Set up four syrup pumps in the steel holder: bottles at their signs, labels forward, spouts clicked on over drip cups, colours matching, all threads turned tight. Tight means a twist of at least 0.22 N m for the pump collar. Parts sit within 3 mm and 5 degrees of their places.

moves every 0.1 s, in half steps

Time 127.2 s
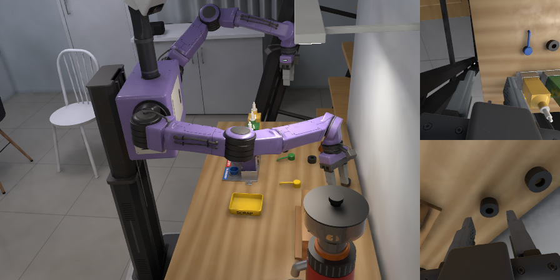C531 R591716510515597479582500558049e508650486 L571673642500600500456500410046e492601667

R503520496
R505538493
R506552490
R508552489
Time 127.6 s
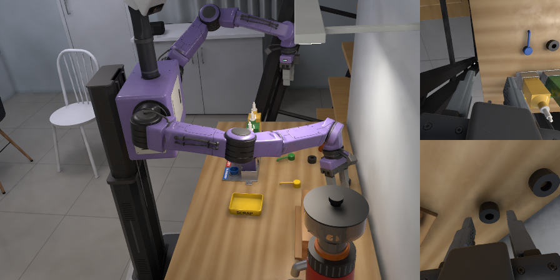C531 R591721509515597479582500557049e508652487 L571673642500600500456500410046e492601667

R506542490
R504530494
R503516496
R501510497500500500460
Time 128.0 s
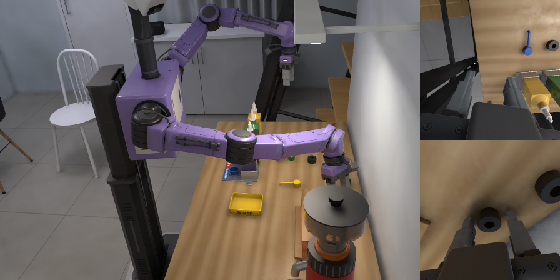C531 R592726508515597479582500557049e508655489 L571673642500600500456500410046e492601667

R502504499500500500460
R500502500500500500460
R500502500500500500490
R498498501500498500490
R492482506500494500490
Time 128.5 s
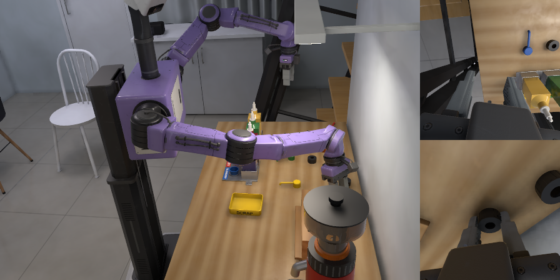C531 R592726508515597479582500558033e508655489 L571673642500600500456500410046e492601667

R484462512500486500500e491486464
R462444527500468500500
R440434540500450500500
R419428553500432500500
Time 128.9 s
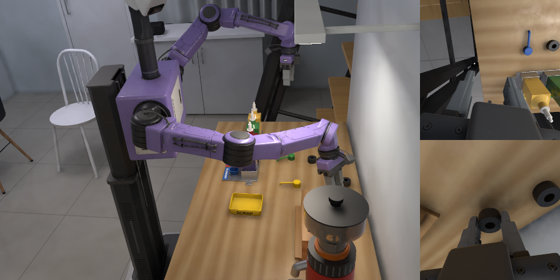C531 R588719512518596481573500569033e506651481 L571673642500600500456500410046e492602667

R403424561500420500500e459468411
R394422565501414502500e456474419
R391420569501410502500e457478430
R391420569499408503500e460478441
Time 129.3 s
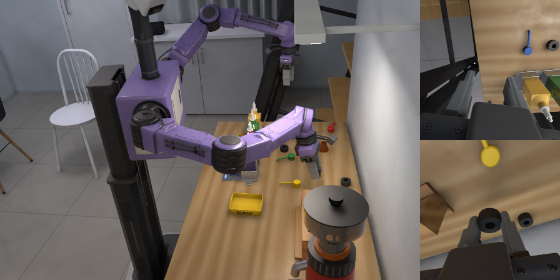C531 R572707521525596491535500594033e499646467 L571673642500600500456500410046e492602667

R389420569499408503500
R389422569501408502500
R387422570501408502500
R387422570501408502500e480484477
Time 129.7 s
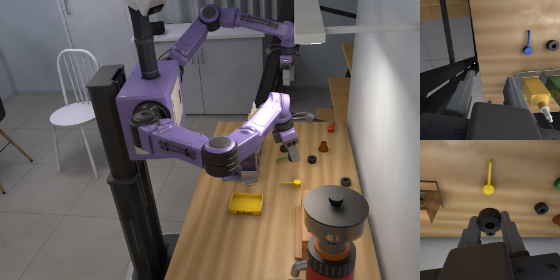C531 R554695532526596504486500599033e494642460 L571673642500600500456500410046e492602667

R385422569501408502500
R385422569500408500500
R385422569500408500500
R387424566498410501500e503476507
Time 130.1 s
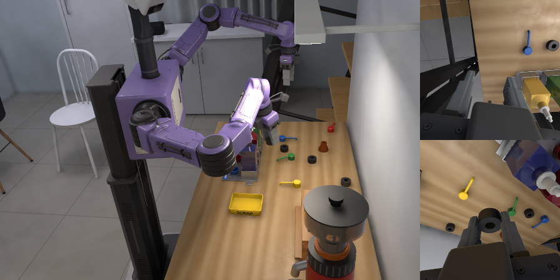C531 R538684542522596515445500583033e492639458 L571673642500600500456500410046e492601667

R394428561499416503500e510478515
R411440550499428503500e511484514
R431452540501444502500e511486514
R457472525501466502500
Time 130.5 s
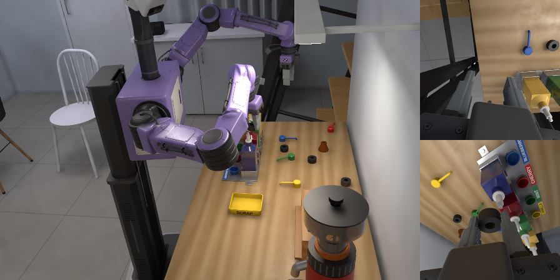C531 R521672552513597522413501549033e493636460 L571673642500600500456500410046e492602667

R477486513
hold
hold
R500498500500498500500
hold
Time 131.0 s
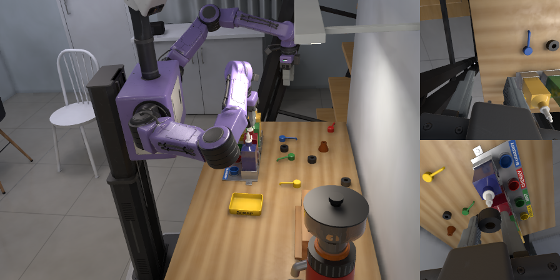C531 R518670553511597523409500542033e494635461 L571673642500600500456500410046e492602667

hold
hold
R502526508
R504550513
R504566513
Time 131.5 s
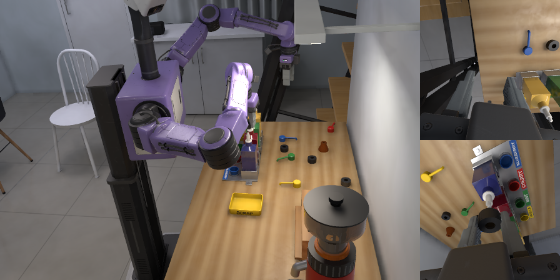C531 R519673554511597523409500542033e494637461 L571673642500600500456500410046e492602667

R503564507
R501554502e501536497
R499542498
R497534499
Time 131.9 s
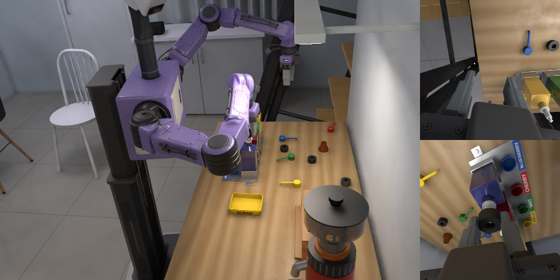C531 R519683555511597523409500542033e495642461 L571673642500600500456500410046e492601667

R500526500
R500522500
R499516498
R499510498
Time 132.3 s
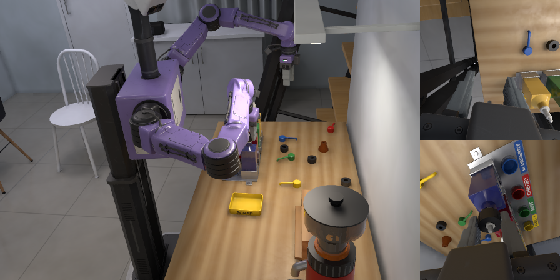C531 R519686555511597523409500542033e495645461 L571673642500600500456500410046e492601667

hold
hold
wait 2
R500502500
R500506500
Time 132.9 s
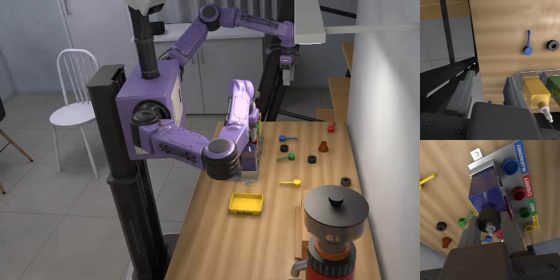C531 R519687555511597523409500542033e494645461 L571673642500600500456500410046e492601667

R500510500
R500512500
R498514501
hold
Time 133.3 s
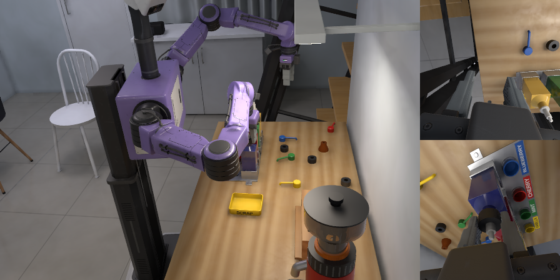C531 R519689555511597523409500542033e494646461 L571673642500600500456500410046e492601667

hold
R500504500
hold
hold
R500504500500500500517
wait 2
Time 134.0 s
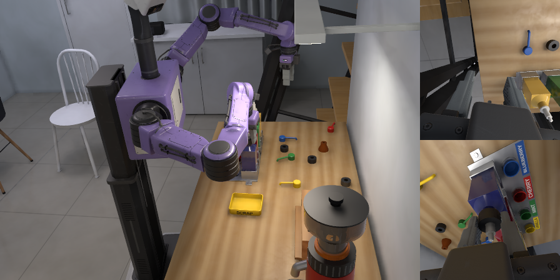C531 R519689555511597524409500542033e494646461 L571673642500600500456500410046e492601667

hold
hold
hold
R500500500498492501500
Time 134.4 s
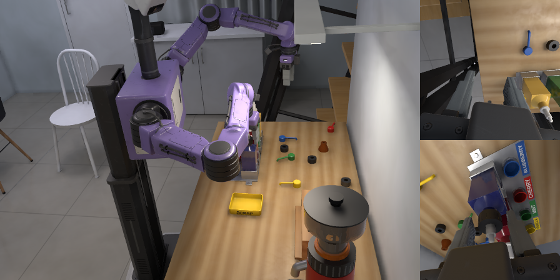C531 R519690555511597523409500542050e494646461 L571673642500600500456500410046e492601667

R497500499495480503500
R497500499488462503500e513504514
R497500499485444505500
R497500499480430505500
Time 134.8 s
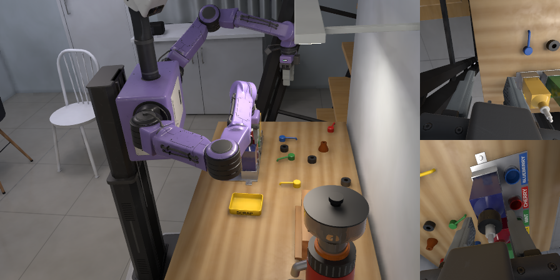C531 R519690555504598519402500521050e496646463 L571673642500600500456500410046e492602667

R497498499479424502500
R496500497478420500500e526496541
R498502496477420498500
R500502496479428497500
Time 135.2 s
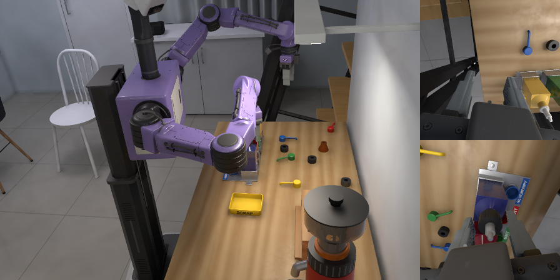C531 R518690554499600509402501483050e500646468 L571673642500600500456500410046e492602667

R500504496482440495500
R501502497488458495500
R501500497494476496500
hold
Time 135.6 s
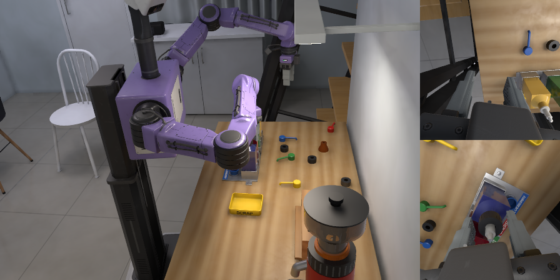C531 R518690554500600500410500456050e502645472 L571673642500600500456500410046e492601667

hold
hold
hold
R498500501500500500460
R498500501500500500460
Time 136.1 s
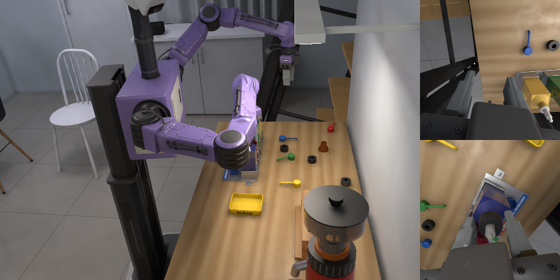C531 R518690554500600500411500455032e502645472 L571673642500600500456500410046e492601667

R498500501500500500460
R500500500500500500490
R500500500500524500490e501494502
R500500500500568500490
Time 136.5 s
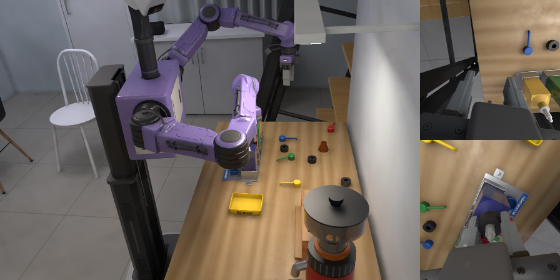C531 R518690554500600500408500460032e502645472 L571673642500600500456500410046e492601667

R500502500500610500500e498468496
R500502500500636500500
R498504501500644500500
R498504501500648500500e496450500
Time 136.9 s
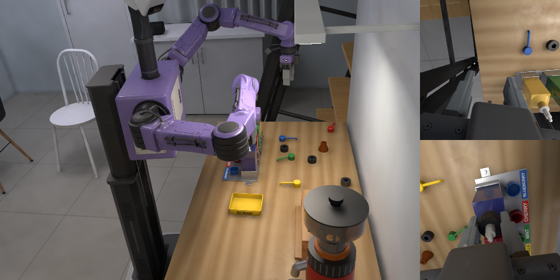C531 R518690554500600500405500531032e502638472 L571673642500600500456500410046e492602667

R498504501500650500500
R498504501500650500500
R498504501500650500500e493452503
R498504501500650500500
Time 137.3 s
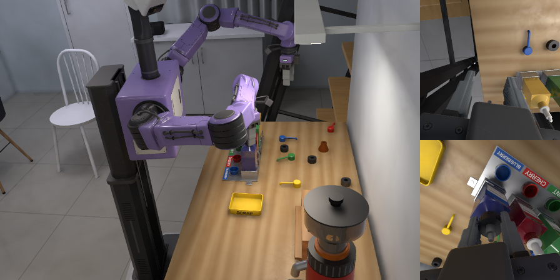C531 R518691554500600500459500591032e501629472 L571673642500600500456500410046e492602667

R501504502500650500500
R501504502500648500500e490448512
R501504502500648500500
R499504503500650500500e489452514
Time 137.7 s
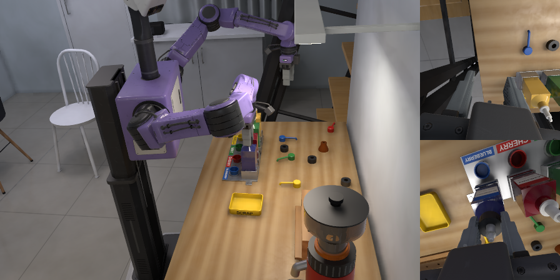C531 R518691554500600500539500592032e499621474 L570673642500600500456500410046e492602667

R499504503500650500500
R500504500500650500500
R500504500500650500500e482442522
R500504500500650500500
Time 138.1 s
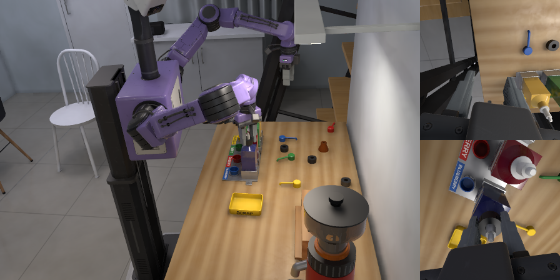C531 R518691554500600500594500534032e496612477 L571673642500600500456500410046e492602667

R501504502500650500500e480444528
R501504502500650500500
R501504502500650500500e477444536
R501504502500650500500
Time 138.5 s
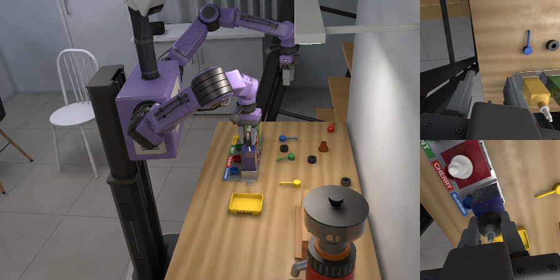C531 R518691554500600500588500453032e493602482 L570673642500600500456500410046e492602667

R501504502500648500500e472444543
R500504500500648500500
R500504500500650500500e465444552
R500504500500650500500
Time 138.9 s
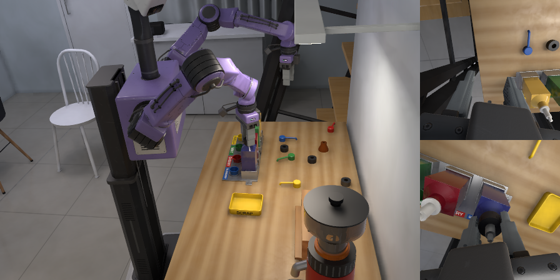C531 R518691554500600500526500403032e488593489 L570673642500600500456500410046e492602667

R500504500500650500500e462448563
R501504502500650500500
R501504502500650500500e456456570
R501504502500650500500
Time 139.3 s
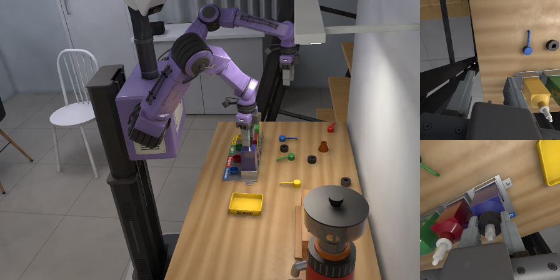C531 R518691554500600500446500416032e481585499 L570673642500600500456500410046e492602667

R500504500500650500500
R500504500500650500500e455472577
R500504500500648500500
R501504502500648500500e457484576
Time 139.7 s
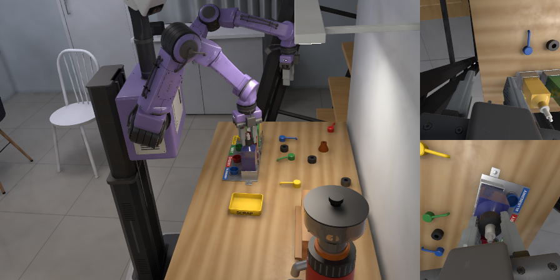C531 R518691554500600500404500473032e473580511 L570673642500600500456500410046e492602667

R499504503498648501500
R499504503498650501500e457494576
R499504503500626500500
R498504501500580500500
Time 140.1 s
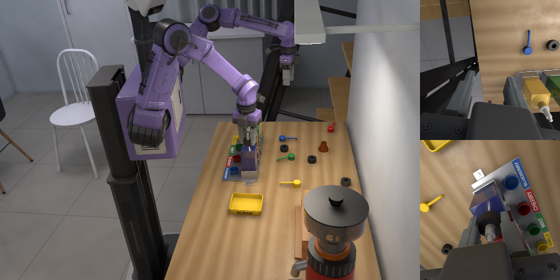C531 R518691554500600500417500556032e466578523 L571673642500600500456500410046e492602667

R500504500500540500500
hold
hold
hold
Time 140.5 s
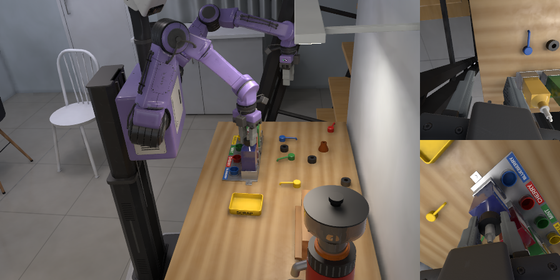C531 R518691554500600500424500565032e465578525 L570673642500600500456500410046e492602667

R498504501498498501517
hold
hold
R498502501500498500500
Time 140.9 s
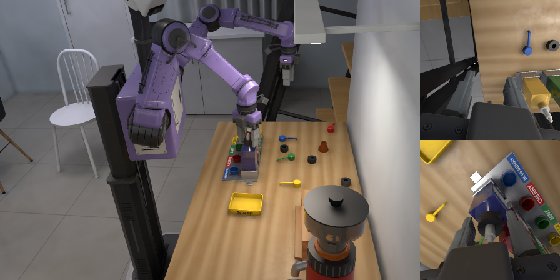C531 R518692554500600500424500565049e465578526 L571673642500600500456500410046e492602667

R498500501500492500500
R498500501500456500500
R500498500500414500500
R500498500500380500500e536502438
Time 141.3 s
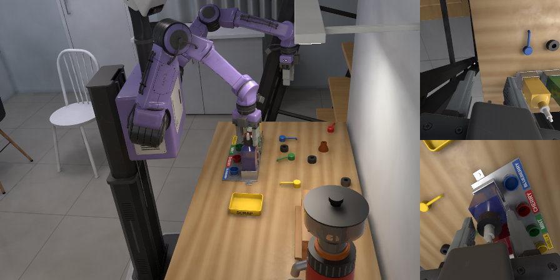C531 R518692554500600500409500541049e466578523 L571673643500600500456500410046e492602667

R502498499500366500500
R500498500500360500500
R500498500500360500500e546518424
R500498500500358500500
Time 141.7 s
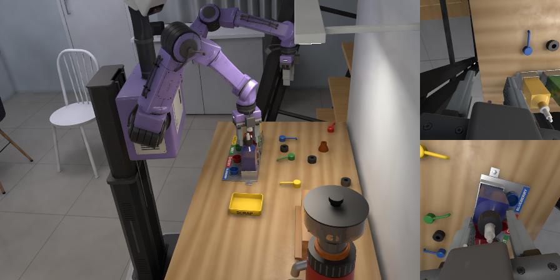C531 R518691554500600500403500476049e473579512 L571673642500600500456500410046e492602667

R502500499500360500500
R502500499500360500500
R500500500500360500500e545538429
R500500500500358500500
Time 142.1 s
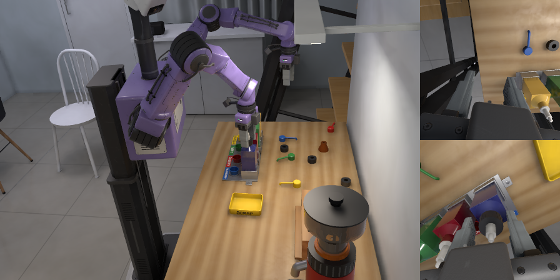C531 R518691554500600500457500410049e480584501 L571673642500600500456500410046e492602667

R500500500500358500500
R502500499500360500500e542552435
R500500500500360500500
R502500499500360500500
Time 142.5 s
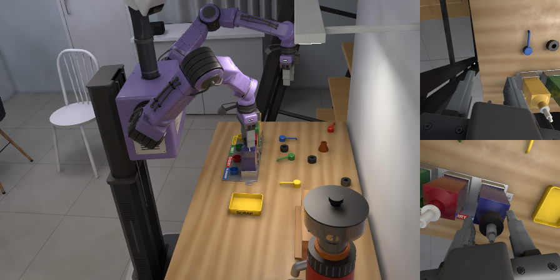C531 R518691554500600500534500406049e487592490 L571673642500600500456500410046e492602667

R500500500500358500500e534558450
R500500500500358500500
R500500500500358500500e530562456
R500500500500360500500
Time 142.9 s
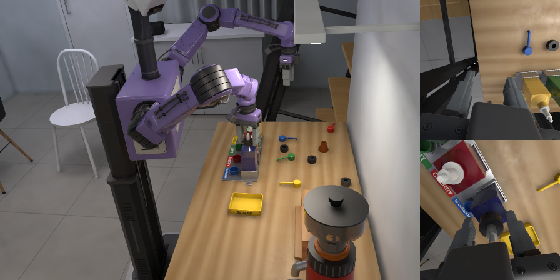C531 R518691554500600500586500449049e492601483 L571673642500600500456500410046e492602667

R500500500500360500500e525560465
R500500500500360500500
R500500500500358500500e522560472
R500500500500358500500
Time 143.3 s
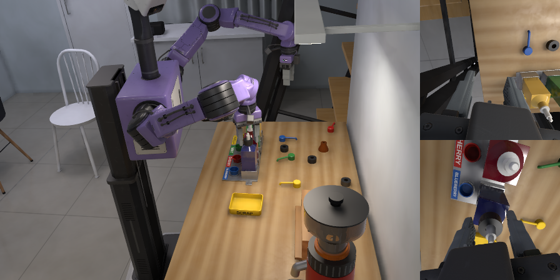C531 R518691554500600500594500534049e496610477 L571673642500600500456500410046e492602667

R500500500500358500500e518558478
R502500499500360500500
R500500500500360500500e514556482
R500500500500358500500
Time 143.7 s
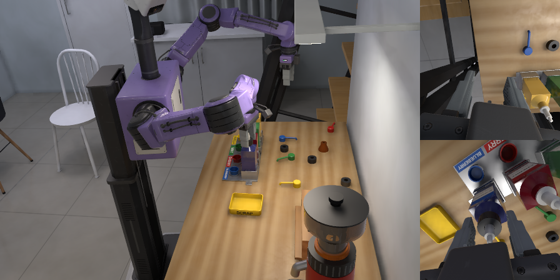C531 R518691554500600500543500590049e499619475 L571673642500600500456500410046e492602667

R500500500500358500500
R500500500500358500500e511552490
R500500500502366499500
R500500500502402499500
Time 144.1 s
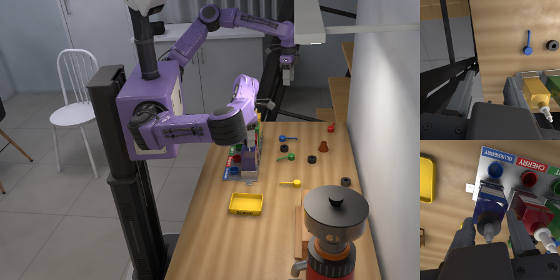C531 R518691554500600500468500595049e500627473 L571673642500600500456500410046e492602667

hold
R499500498500478500500
hold
hold
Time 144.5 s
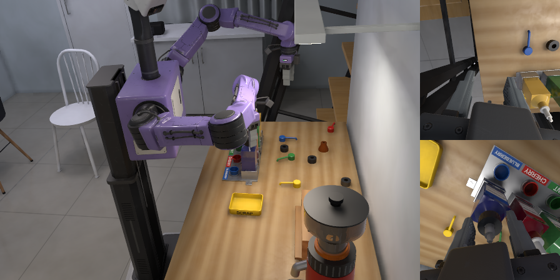C531 R518691554500600500454500589049e501630472 L571673642500600500456500410046e492602667

hold
R500500500500500500460
R500500500500500500460
R500500500500500500460
hold
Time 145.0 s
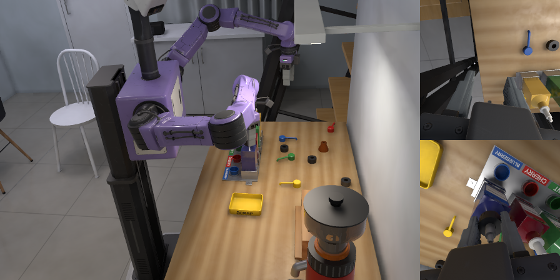C531 R518691554500600500453500589033e501630472 L571673642500600500456500410046e492602667

R498500501500522500500
R498502501500564500500e497482504
R498502501500604500500
R498502501500628500500e493460508
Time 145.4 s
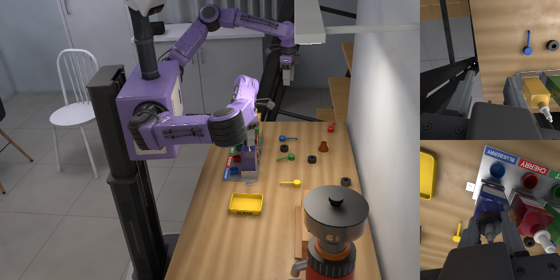C531 R518691554500600500470500596033e500627472 L571673642500600500456500410046e492602667

R498502501500636500500
R499504503500638500500
R501504502500640500500e489450514
R501504502500640500500
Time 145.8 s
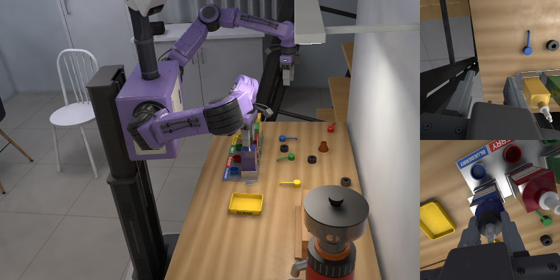C531 R518691554500600500551500586033e498619474 L571673642500600500456500410046e492602667

R501504502500640500500e488452517
R499504503500640500500
R499504503500642500500e485450523
R499504503500642500500
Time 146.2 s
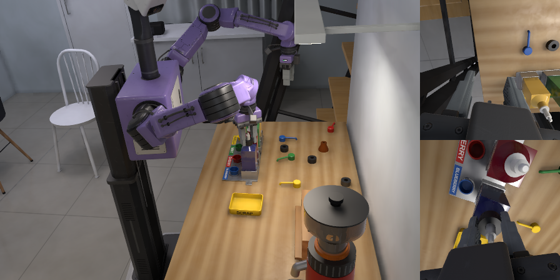C531 R518691554500600500597500525033e496610478 L571673642500600500456500410046e492602667

R499504503500642500500
R501504502500640500500e477444531
R501504502500640500500
R501504502500640500500e475448536
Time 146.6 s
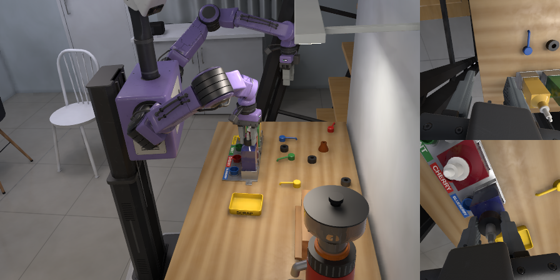C531 R518691554500600500591500458033e492601483 L571673642500600500456500410046e492602667

R501504502500640500500
R500504500502640499500e471448545
R500504500502642499500
R501504502500642500500e465450555
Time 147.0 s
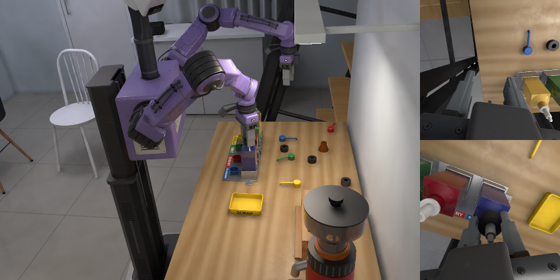C531 R518692554500600500527500404033e488592490 L570673642500600500456500410046e492602667

R501504502500642500500
R501504502500640500500e462456563
R501504502500640500500
R501504502500640500500
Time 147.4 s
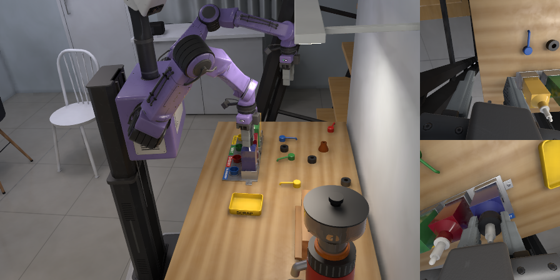C531 R518692554500600500451500413033e481585499 L571673642500600500456500410046e492602667

R501504502500640500500e459468571
R501504502500640500500
R500504500500640500500
R500504500500642500500e460482573
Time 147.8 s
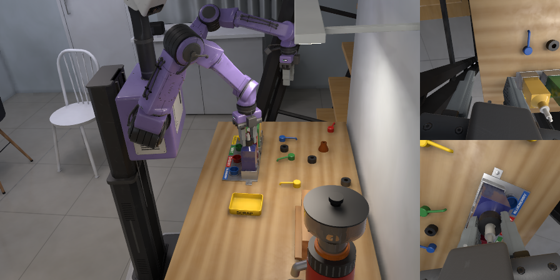C531 R518692554500600501404500472033e474580510 L571673642500600500456500410046e492602667

R500504500498618501500
R500502500498576501500
R500502500
R500502500
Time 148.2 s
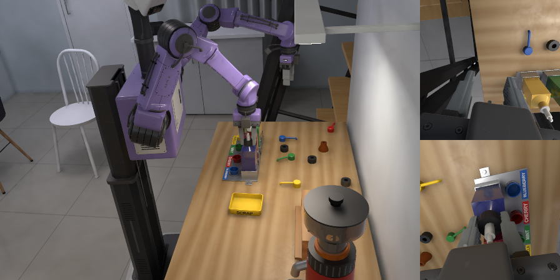C531 R518692554500600500403500523032e470578518 L571673643500600500456500410046e492602667

hold
R500502500500502500500
R500502500500504500500
R500502500500514500500
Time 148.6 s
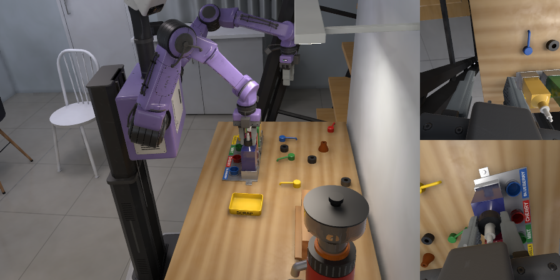C531 R518692554500600500403500524032e470578518 L571673642500600500456500410046e492602667

R500502500500522500500
R500502500500520500500
R500502500500514500500
hold
